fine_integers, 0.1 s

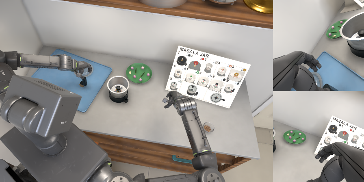R 563 -108 222, -11 33 -94, 94 33 0, 50, tips 13 7 105, 20 70 106, 5 70 105, -8 34 56, -18 33 50. L 448 386 145, 0 -1 -100, -100 -7 0, 48, tips 13 -9 104, 20 -70 105, 5 -70 105, -9 -34 55, -18 -33 50. Base. Camera 43 -269 1082, 45 31 -83, 62 -78 5
56289,-10814,22160,-16460,-23141,-2944,5018,1305,748,10470,2031,7018,10580,515,7033,10547,-814,3358,5566,-1751,3301,5017,44847,38619,14520,22981,-21330,46,4803,1276,-917,10432,1964,-6959,10509,495,-7001,10519,-854,-3364,5539,-1760,-3269,4978,0,0,0

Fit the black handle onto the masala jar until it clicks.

56285,-10816,22139,-16466,-23141,-2945,5022,1310,748,10470,2035,7016,10582,512,7032,10545,-816,3358,5562,-1732,3302,5031,44026,40631,14537,25330,-18629,71,4762,1274,-925,10434,2014,-6908,10508,496,-6946,10515,-876,-3379,5467,-1730,-3271,4985,-3,3,5
